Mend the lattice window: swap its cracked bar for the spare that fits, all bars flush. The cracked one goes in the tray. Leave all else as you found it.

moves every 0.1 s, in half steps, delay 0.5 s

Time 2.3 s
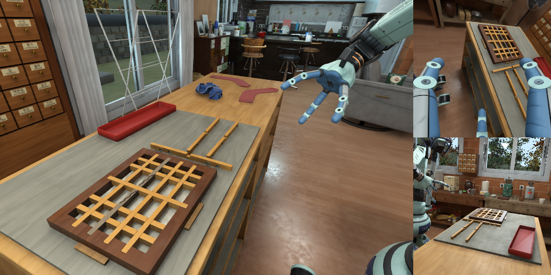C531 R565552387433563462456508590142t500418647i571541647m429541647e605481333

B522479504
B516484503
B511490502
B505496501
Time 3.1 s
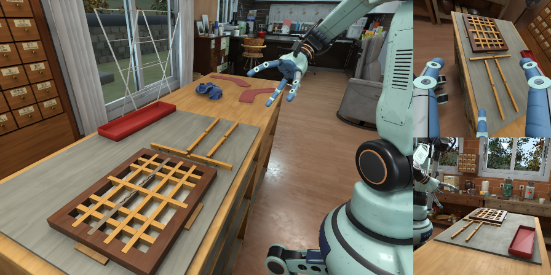C531 R551553417434563459453508588142t500418647i571541647m429541647e593481362

hold
hold
R491510489496498493500t500503500i497498500m503498500
R483520478493494483500t500512500i490494500m510494500
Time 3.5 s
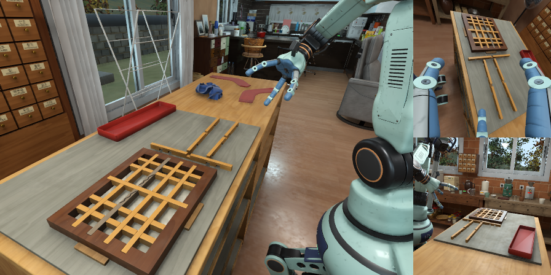C531 R551552417434563459453508588142t500418647i571541647m429541647e593481362

R478524469490492477500i490494500m510494500
R475526466490492474500t500510499i491495499m509495499
R474526464492490470500t500507499i491495499m509495499
R474524461494490466500t500505500i490495500m510495500
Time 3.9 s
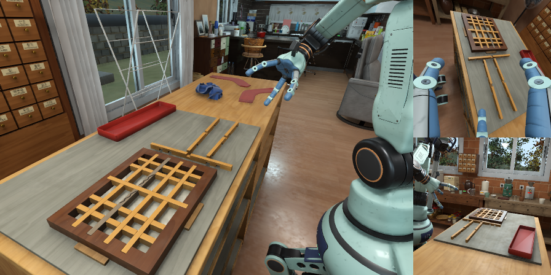C531 R550553417435563459453509588142t500418647i571541647m429541647e593481362

R474518461498492464500t500505500i489494500m511494500
R477510462501492465500t500506500i489494500m511494500
R480504465505494466500t500508500i490494500m510494500
R478502466508494467500t500509500i490494500m510494500
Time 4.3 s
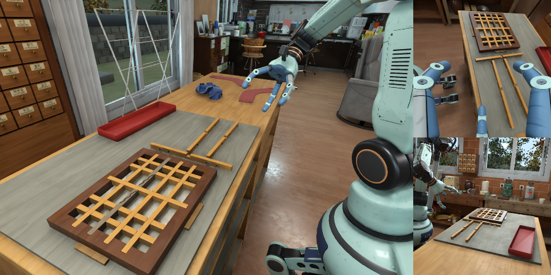C531 R546559409450571451451524584119t500432646i558534647m442534647e593481362

R476502470511494467500t500509500i490494500m510494500
R476504473515496468500t500509500i490494500m510494500
R473508476520498472500t500508500i490494500m510494500
R470510475526498475500t500512500i490494500m510494500
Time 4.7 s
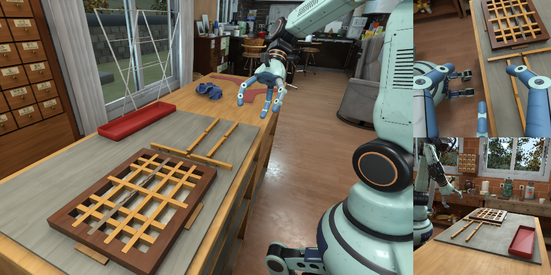C531 R541562401474581448454537581095t500439646i546527646m454527646e593480360

R466514479527498479500t500512500i490494500m510494500
R462518480531500484500t500512500i490494500m510494500
R456522483533502489500t500512500i491495500m509495500
R449522484534502494500t500512500i495497500m505497500
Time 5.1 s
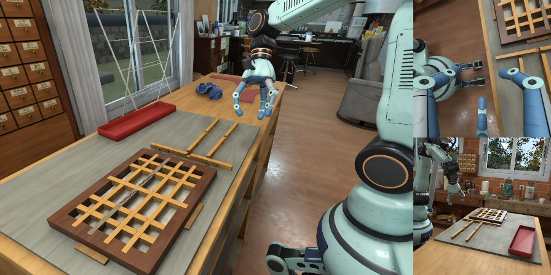C531 R536563394497590456461540583070t500450646i534520647m466520647e592480360

R446522484534504499500t500512500i496498500m504498500
R442522482534504505500t500502499i495497498m505497498
R442518482528504510500t500508496i486492493m514492493
R440516480526506514500t500503500i497498499m503498499
